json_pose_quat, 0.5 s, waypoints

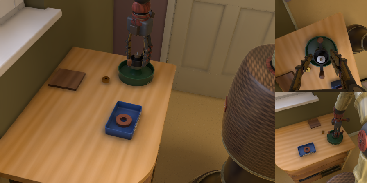R 569 -177 810, 0 -1 -100, -96 29 0, 69. Base. Camera 349 854 1479, 15 -76 -63, -97 -25 7
{"arm": {"position": [0.569, -0.177, 0.810], "rotation": [0.004, 0.598, -0.802, 0.001], "gripper": 0.069}, "base": [0.000, 0.000, 0.000]}

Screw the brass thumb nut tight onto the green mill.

{"arm": {"position": [0.572, -0.175, 0.851], "rotation": [0.004, 0.605, -0.796, 0.001]}}
